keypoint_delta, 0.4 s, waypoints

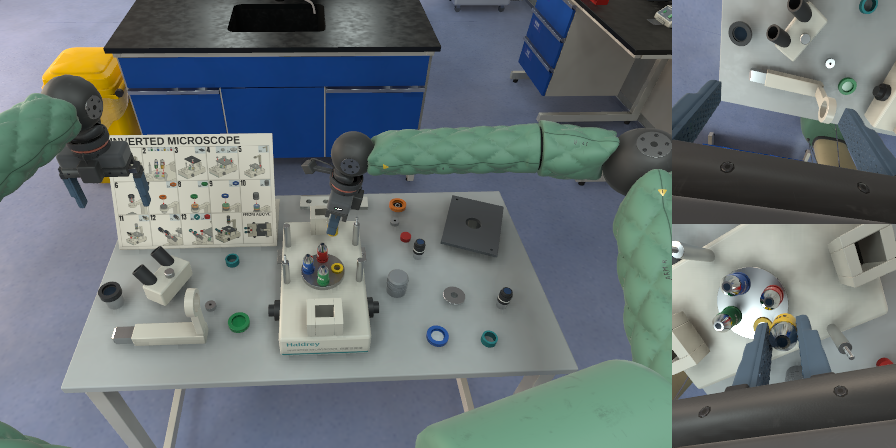R 6 760 758, -18 98 3, 17 0 99, 24. L -417 611 670, 0 100 0, 100 0 6, 110. Camera 950, 1 71 71, 100 -2 0

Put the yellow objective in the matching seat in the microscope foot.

R515544462501498500483498480 L500500500499501501499501501
